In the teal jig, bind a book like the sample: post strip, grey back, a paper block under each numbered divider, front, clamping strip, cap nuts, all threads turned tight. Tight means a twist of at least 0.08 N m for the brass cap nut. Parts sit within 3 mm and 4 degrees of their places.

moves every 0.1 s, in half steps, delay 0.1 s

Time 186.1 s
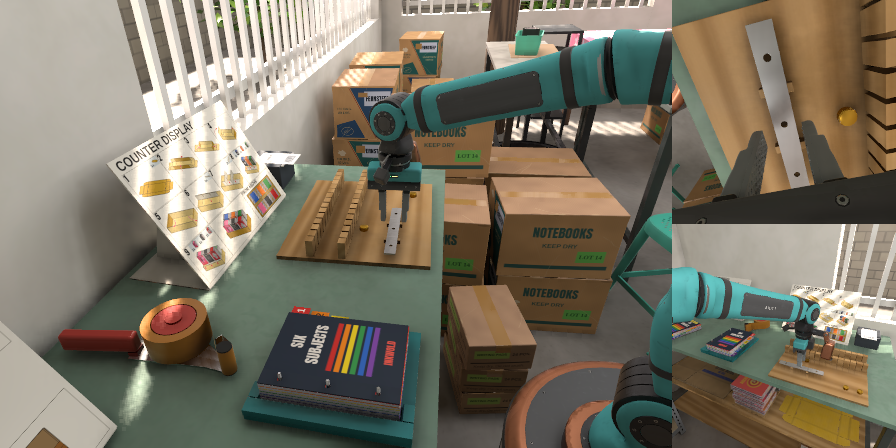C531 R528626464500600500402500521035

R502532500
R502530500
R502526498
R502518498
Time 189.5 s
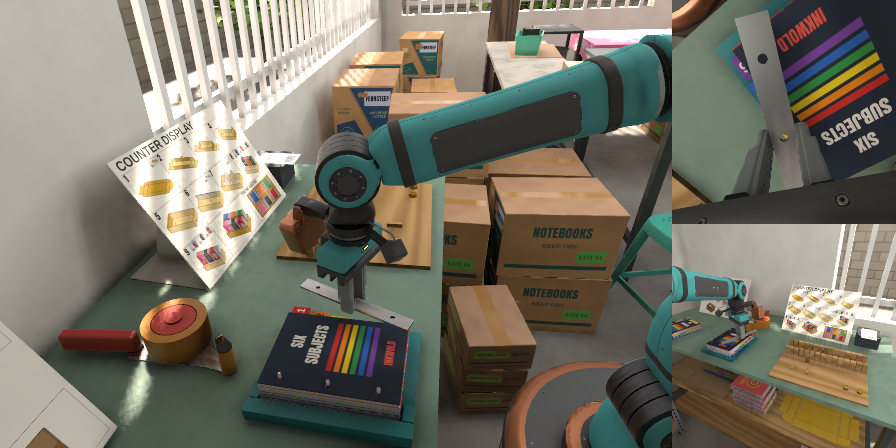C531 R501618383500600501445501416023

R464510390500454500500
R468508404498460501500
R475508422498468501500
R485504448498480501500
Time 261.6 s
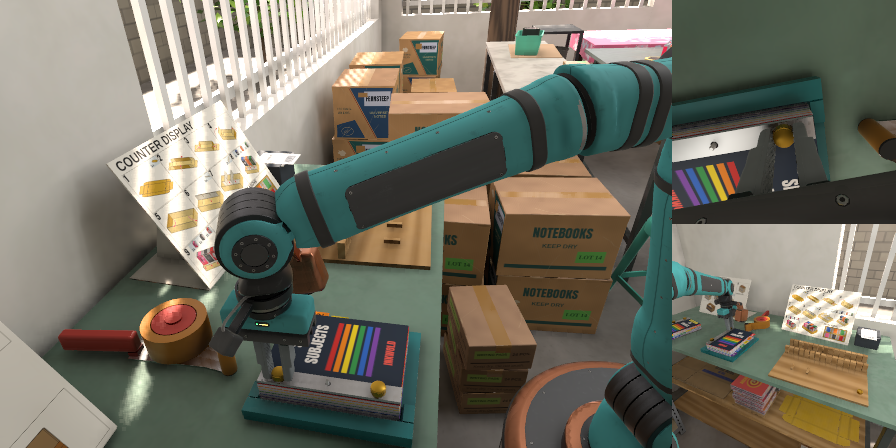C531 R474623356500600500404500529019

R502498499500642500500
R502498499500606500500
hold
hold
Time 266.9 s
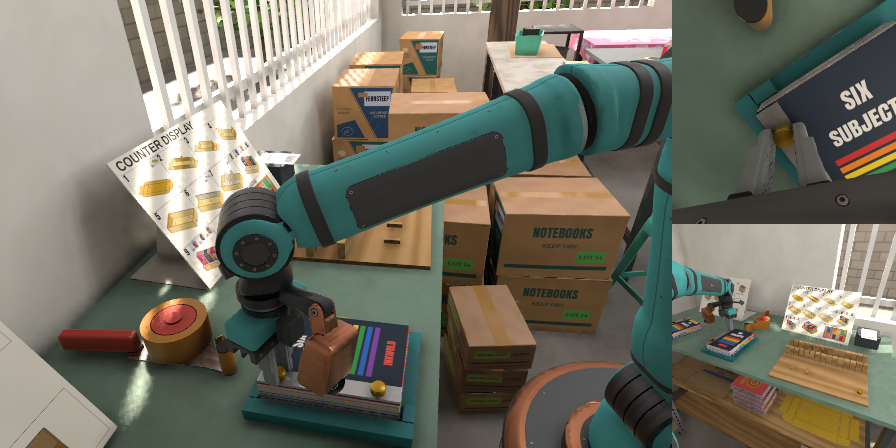C531 R474623356499600500560500580019

R503498500499640501500
R503498500497646500500
R502498501497648501500
R502498500498648502500
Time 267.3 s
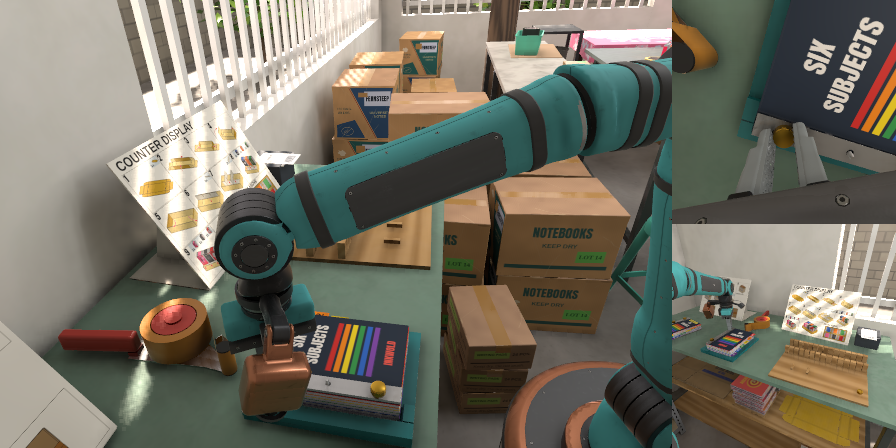C531 R474623356500600500598500522019

R502498500500646502500
R502498500500646502500
R502498499500646500500
R500498500498648501500
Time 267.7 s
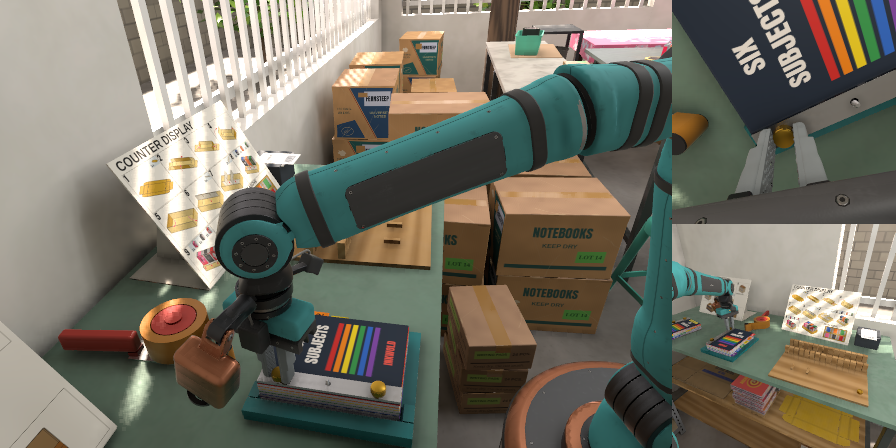C531 R474623356500600500584500446019

R500498500499648501500
R502498501499648502500
R502498501500646500500
R502498500500646500500
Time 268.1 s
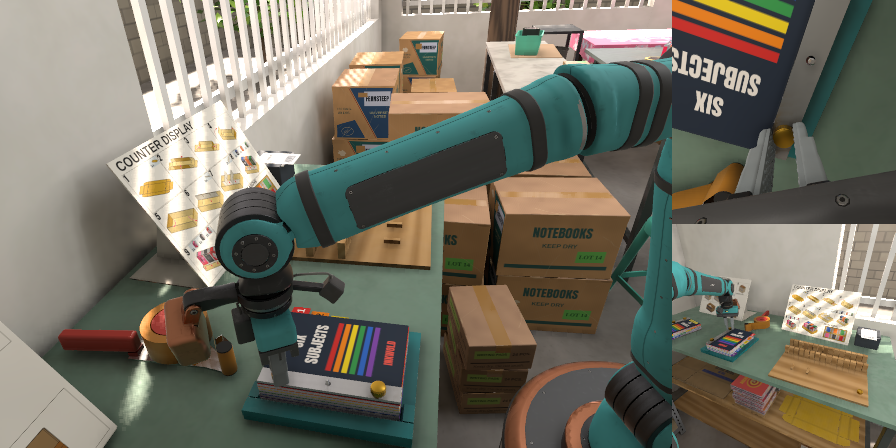C531 R474623356500600500521500402019

R502498500500646500500
R502498500500648500500
R500498500500648500500
R501498502500648500500
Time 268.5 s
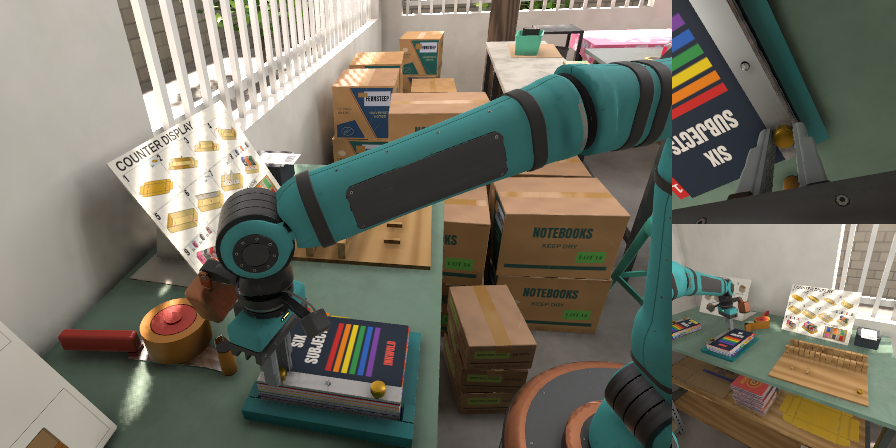C531 R474623356500600500446500416019

R501498501500648500500
R502498501500648500500
R502498501500648500500
R502498500500648500500
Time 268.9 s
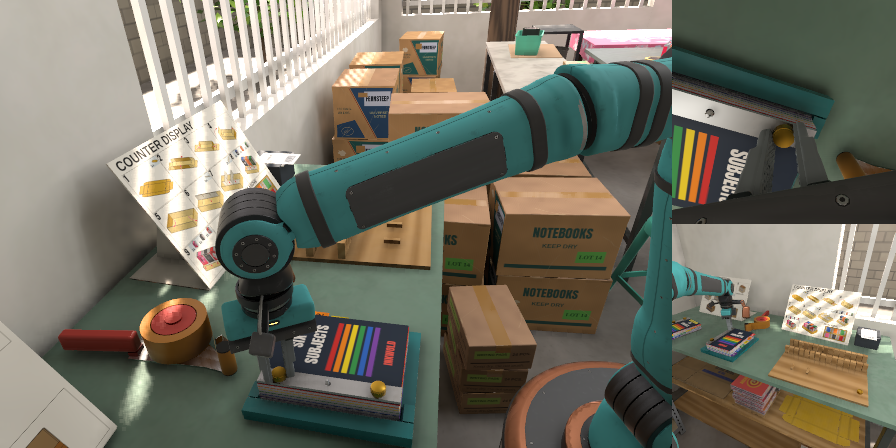C531 R474623356499600500402499479020

R502498500500646500500
R502498500498648500504
R502498499497640499500
R503498501499604498500
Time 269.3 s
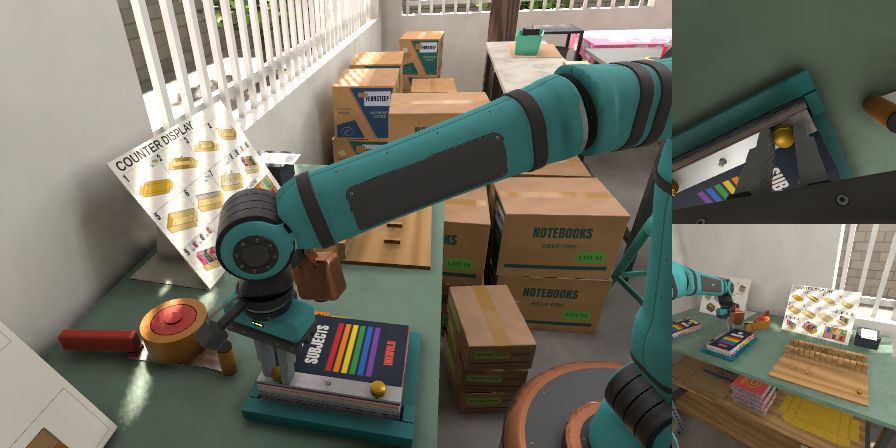C531 R474623356499600500416499555020

R501498501499562499500
R502498501500526500500
hold
hold
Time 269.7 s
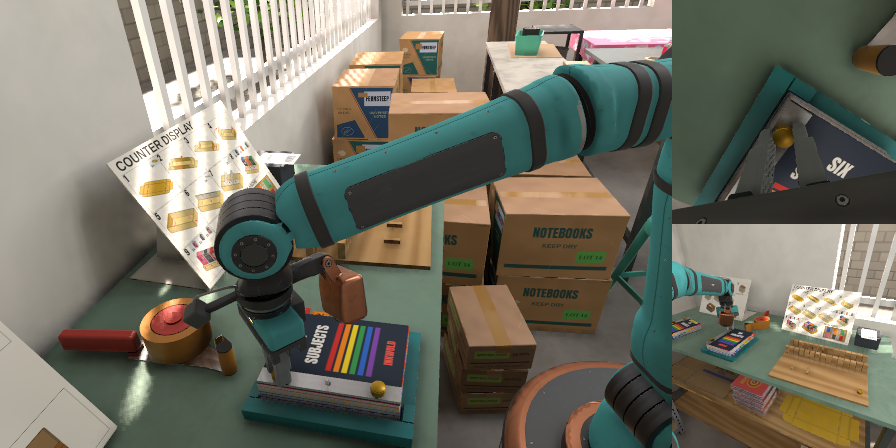C531 R474623356500600500449500586019

hold
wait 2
R502496501500516500500
R502496501500528500500
R502498501500528500500
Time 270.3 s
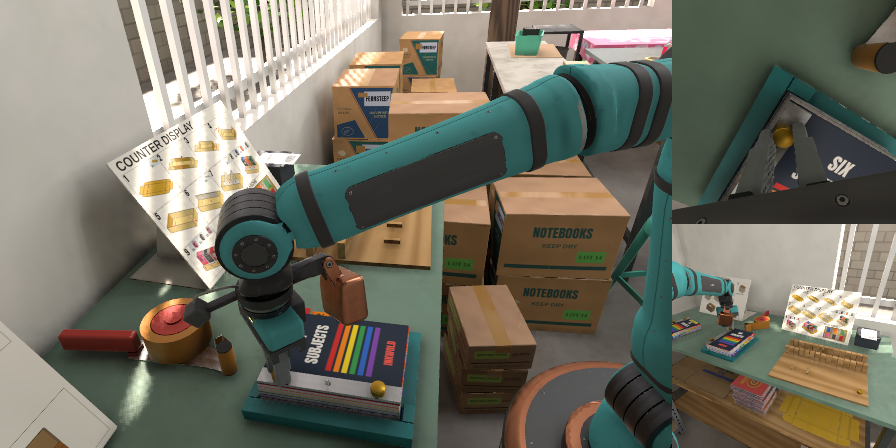C531 R474623356500600500450500587019

hold
hold
hold
hold
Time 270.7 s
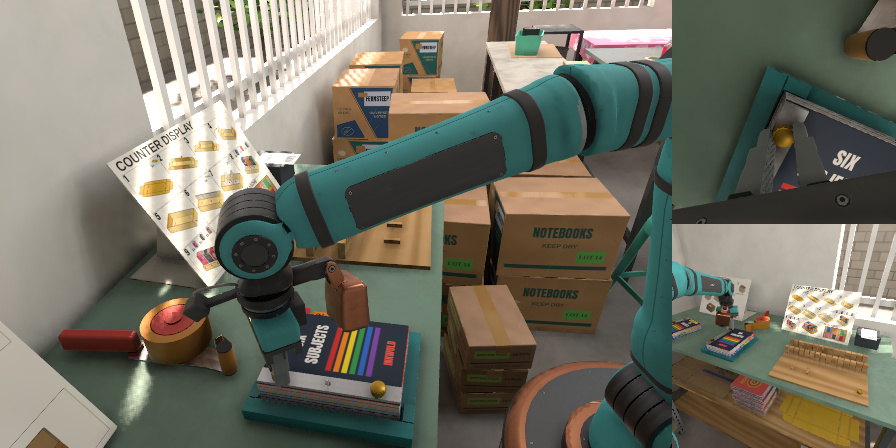C531 R474623356500600500460500592019

hold
R500498500500502500510
R500498500500502500509
hold
R503496499
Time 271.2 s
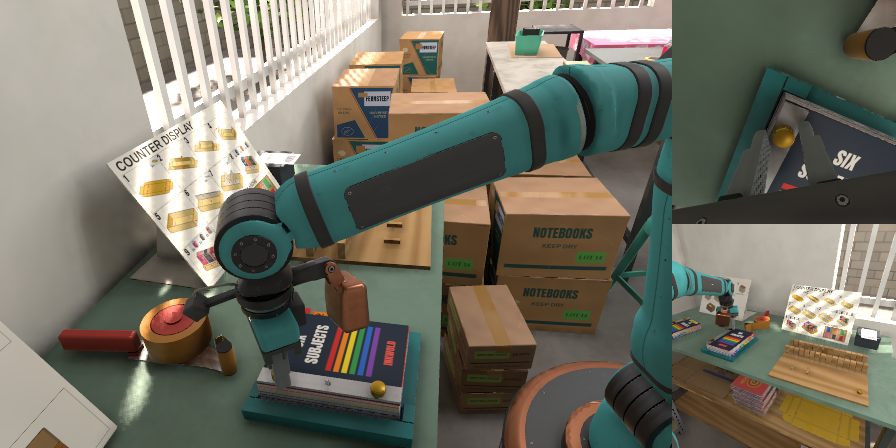C531 R474624356500600500461500592028

R506490502500498500500
R507480509500496500500
R512470523500492500506
R521462544500486500500
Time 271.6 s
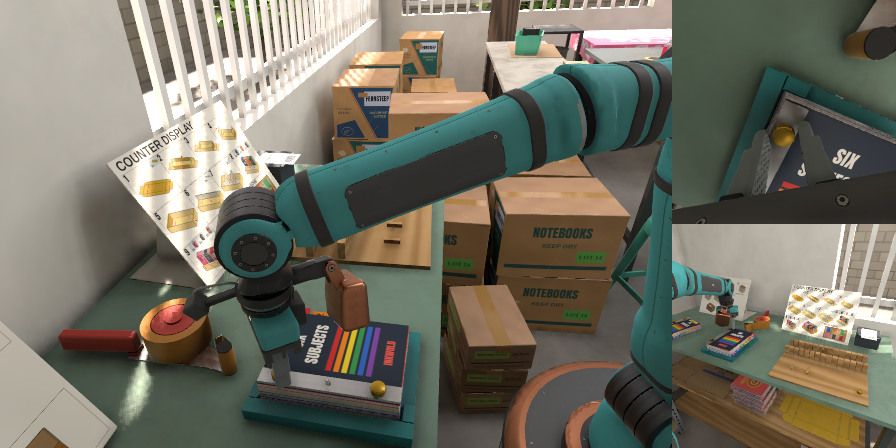C531 R474623356500600500461500592028

R531458568500476500500
R545458593500468500500
R553462614499460502500
R560466625500456500500
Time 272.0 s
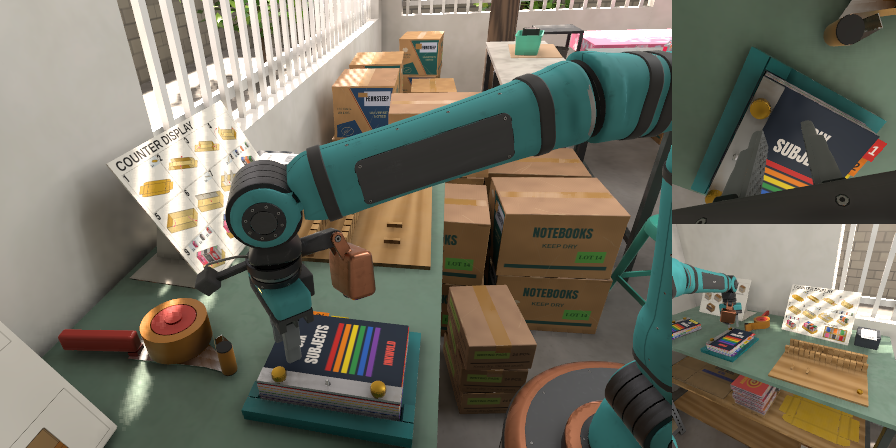C531 R478617365500600500451500587034

R561466631502454501500
R563468635502452501500
R564468636502452501500
R564468637501452499500
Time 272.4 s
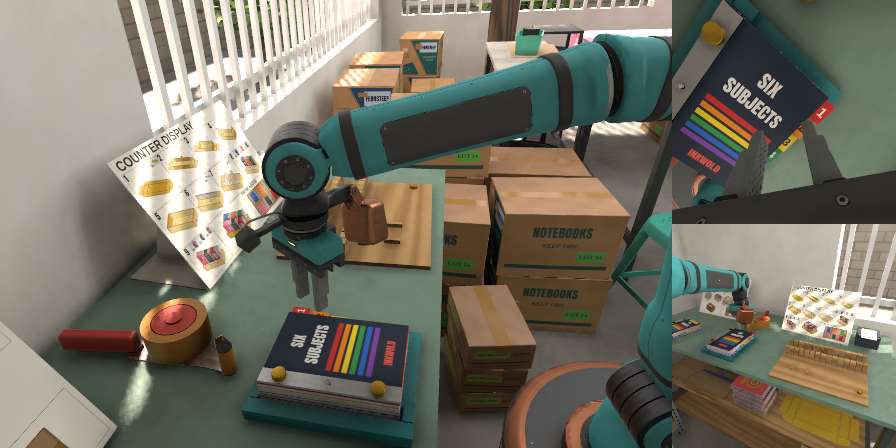C531 R487612384500600499432500573034

R564468637501452499500
R564468636503454500500
R565468636503454500500
R566468636503452501500
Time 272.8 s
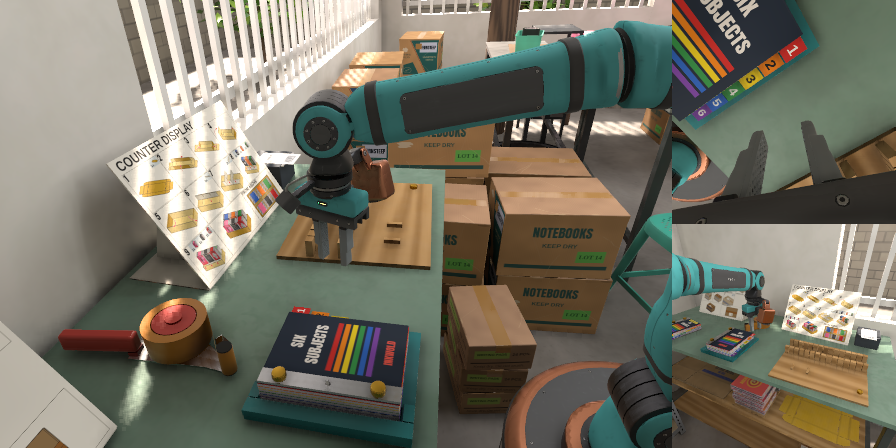C531 R496608406500600499415500553034

R564470636502452499500
R563474636502452499500
R564480634502452499500
R562492634502452499500
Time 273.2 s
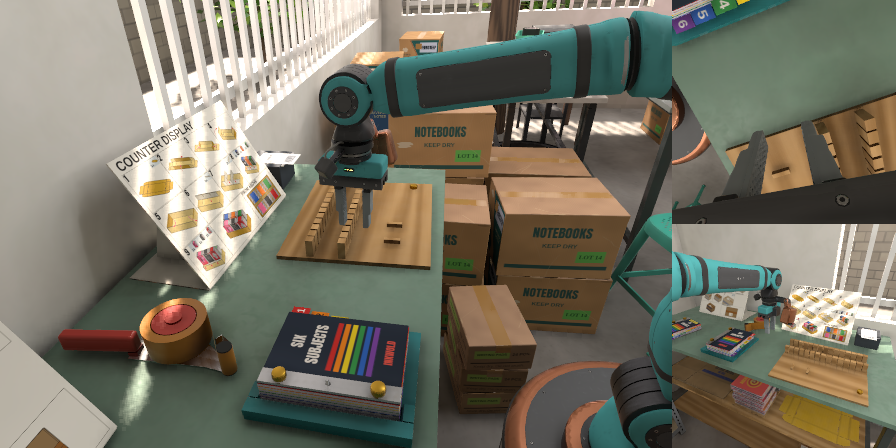C531 R506603426500600499405500530034

R563506633502454500500
R564520633502454500500
R563532634502454500500
R562538633502452500500
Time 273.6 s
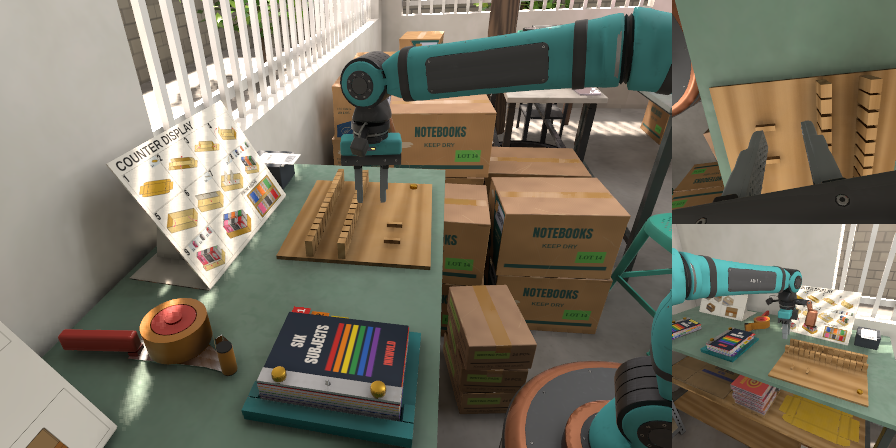C531 R515603447500600499400500505034

R562540633502452500500
R564540633502454500500
R564540633502454500500
R562542632502454500500
